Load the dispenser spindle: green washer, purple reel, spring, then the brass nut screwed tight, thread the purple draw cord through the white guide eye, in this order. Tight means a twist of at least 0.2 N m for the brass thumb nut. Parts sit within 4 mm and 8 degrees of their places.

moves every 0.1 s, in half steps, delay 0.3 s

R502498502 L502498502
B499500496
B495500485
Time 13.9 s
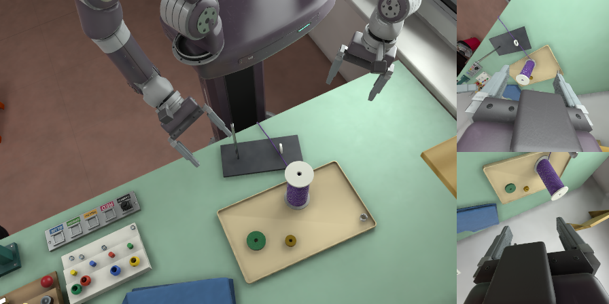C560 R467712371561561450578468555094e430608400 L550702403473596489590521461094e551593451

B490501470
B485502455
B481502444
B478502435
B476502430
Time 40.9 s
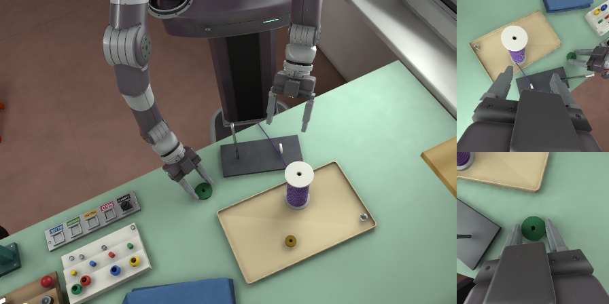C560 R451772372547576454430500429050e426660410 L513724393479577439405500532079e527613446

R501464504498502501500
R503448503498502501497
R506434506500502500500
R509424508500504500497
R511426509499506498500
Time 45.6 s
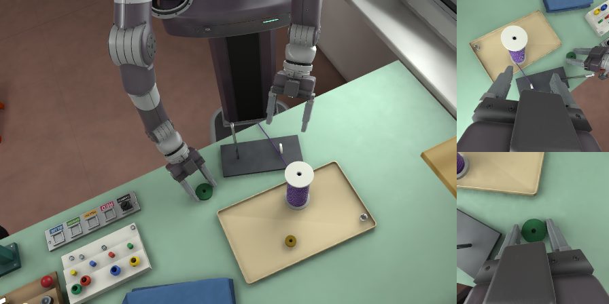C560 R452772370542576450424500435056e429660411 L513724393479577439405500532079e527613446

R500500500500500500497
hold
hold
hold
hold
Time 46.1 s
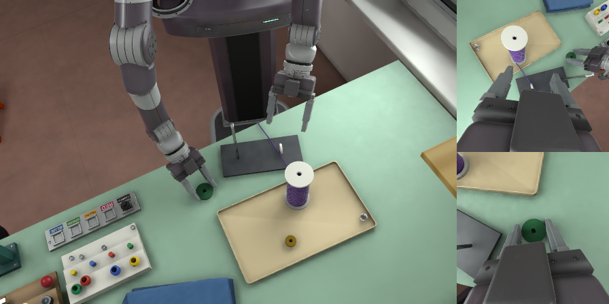C560 R452772370542576450424500435052e429660411 L513724393479577439405500532079e527613446

hold
R500500500500500500504
hold
hold
hold
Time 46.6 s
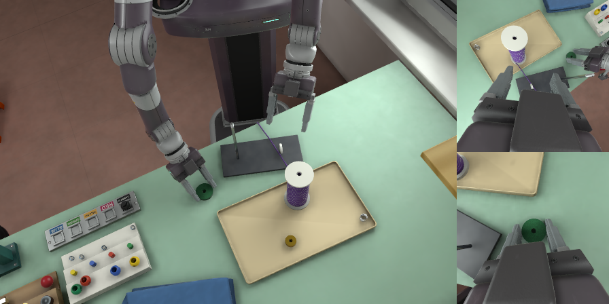C560 R452772370542576450424500435052e429660411 L513724393479577439405500532079e527613446

R500500500500496500500
R503500501500488500500
R503500501498480501500
R503500501500476500500
R501500502500480500500
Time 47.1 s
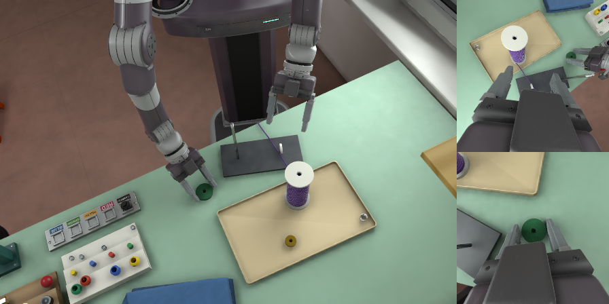C560 R452772370543576451425500434056e429660411 L513724393479577439405500532079e527613446

hold
R501500502500498500497
hold
hold
R501500502500500500496
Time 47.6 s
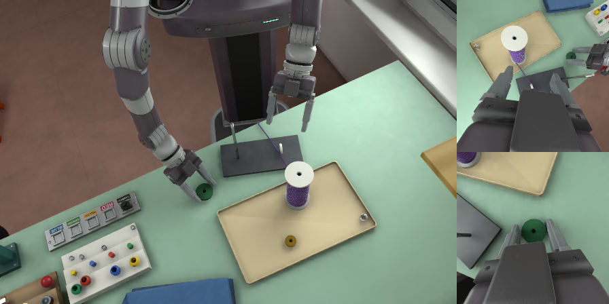C560 R453772370550576458436500423056e426660409 L513724393479577439405500532079e527613446

hold
hold
R501500502500500500497
hold
hold
hold
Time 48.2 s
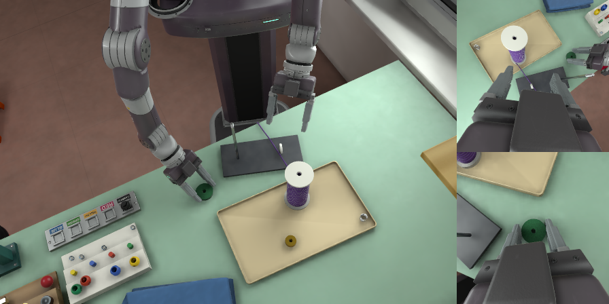C560 R452772370550575458436500423052e426660409 L513724393479577439405500532079e527613446

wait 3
R503496501
R503492501
R501484502
R501474502
R501462502500502500500
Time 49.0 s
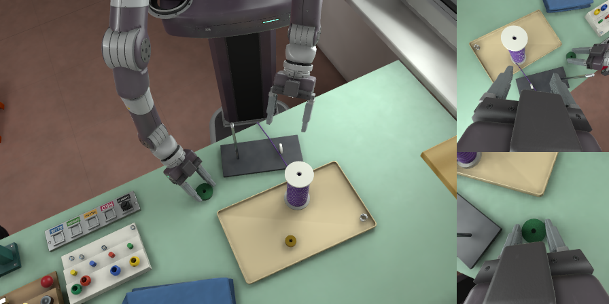C560 R453771370550575458436500423050e426660409 L513724393479577439405500532079e527613446

R504446505500504500500
R506434506500506500500
R510426509500506500500
R513422513500508500500
R517420518500508500500
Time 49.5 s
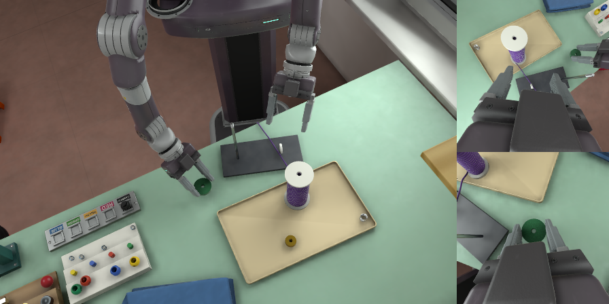C560 R453759371549576456433500425050e427648410 L512724393479577439405500532079e527613446

R522422520500508500500
R525424523499508498500
R529428528499508498500
R532432531500508500500
R533436535500508500500
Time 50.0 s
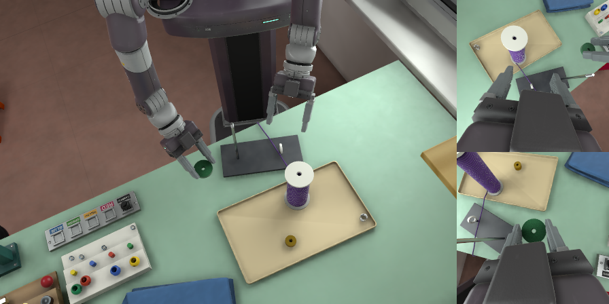C560 R457740375545576453428499430050e432631416 L513724393479577439405500532079e527613446

R536440537499508498500
R539444540501508497500
R542454543502506499500
R544462544500506500500
R541476541500508500500
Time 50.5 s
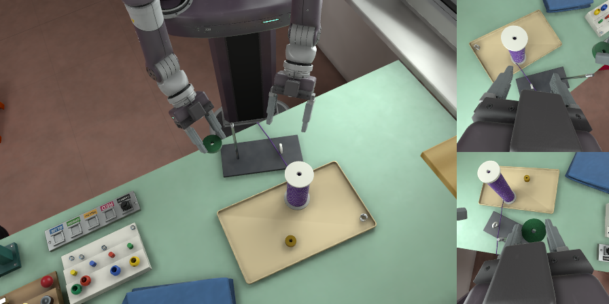C560 R467722385541575449422500437050e442611432 L513724393479577439405500532079e527613446

R536490538500506500500e530486519 Le501500502
R526500527e525496498
R514506516500502500500
hold
hold
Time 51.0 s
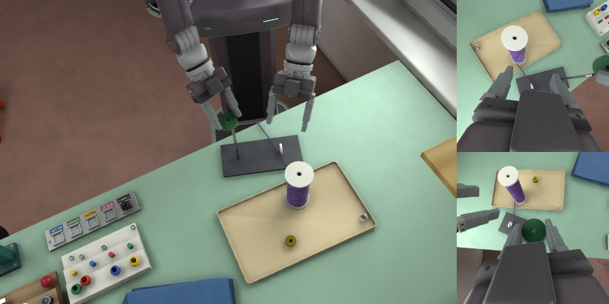C560 R477717395538576447419499442050e450606440 L513724393479577439405500532079e527613446

R501498502
hold
R501498502499500498497
hold
R501498502500500500500
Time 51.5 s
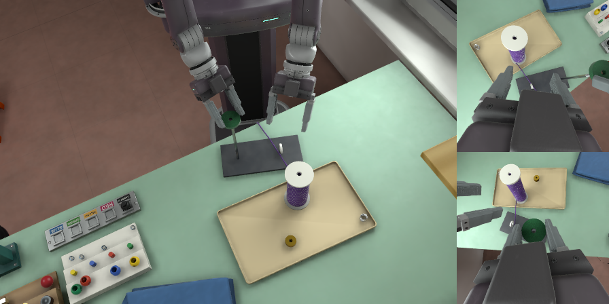C560 R477717395537576446418500442050e451606441 L513724393479577439405500532079e527613446

hold
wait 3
R500502500
R501504502
R501506504
R502510506
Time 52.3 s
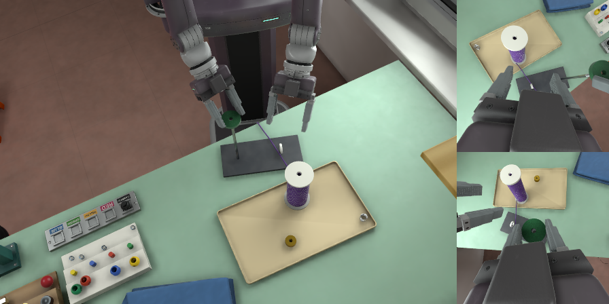C560 R478717396538575446418500442050e451606441 L513724393479577439405500532079e527613446

R499512504
R499510503
R501510502
R501510502
R501510502
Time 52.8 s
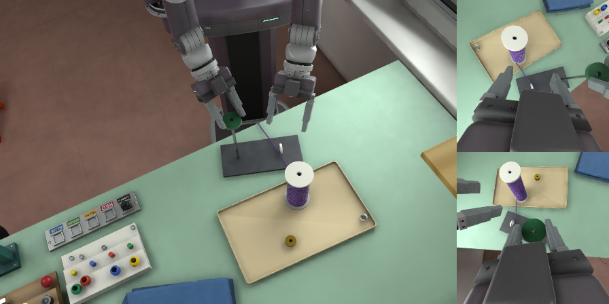C560 R478720396538575446418500442050e452608439 L513724393479577439405500532079e527613446

R499510503
R501514502
R501520502
R499528503
R499534503
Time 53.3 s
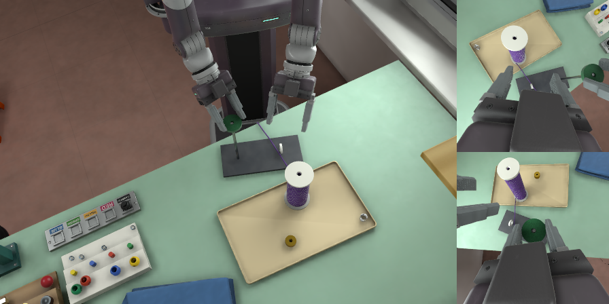C560 R478723396538575446418500442050e453612437 L513724393479577439405500532079e527613446

R501544502 L506504498498502501500
R501554502 L510510492496504501500
R501560502 L518522485494508502500
R499564503 L529532480491512505508
R499566503 L536538475489516506500
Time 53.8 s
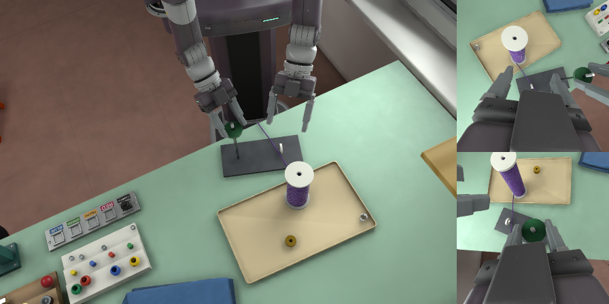C560 R478732396538575446418500442050e454619432 L513725393479576439405500532079e527613445

R501566502 L539542472489518506509
R501566502 L541544471487518506500
R499564503 L539542472487516506500
R497560503 L536538475489514504500
R497552503 L532534481491512503500
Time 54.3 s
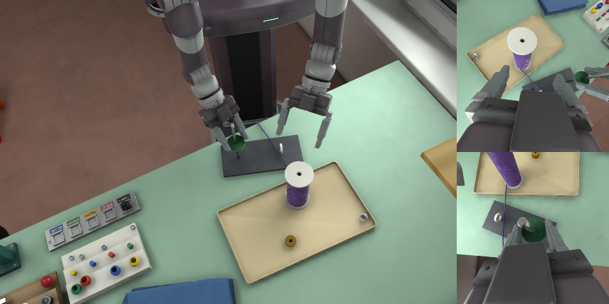C560 R478750396538575446418500442050e457637425 L521734386468570436410499544094e538625436

R499542503e506544485 L523524488492510503500
R499530503 L515514493494506502500
R499520503
R499510503 L502498499
R499504503
